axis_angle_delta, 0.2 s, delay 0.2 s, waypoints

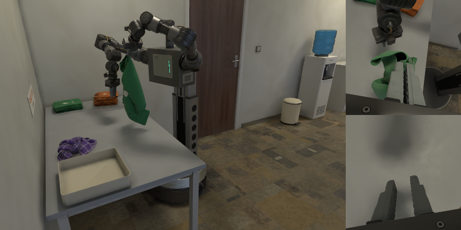R 480 -167 992, 5 -7 -100, -95 -31 -3, 22. L 458 55 1299, -15 -70 -70, -96 26 -5, 3. Base. Camera 1306 1319 1454, -65 -67 -36, -71 70 -2

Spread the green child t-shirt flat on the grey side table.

right position: -0.3 -0.8 0.0; rotation: -0.05 0.04 -1.00 0.6
left position: -0.3 1.8 0.0; rotation: 0.60 0.29 -0.75 0.7; gripper: 0.0
base: 0.0 0.0 -3.0
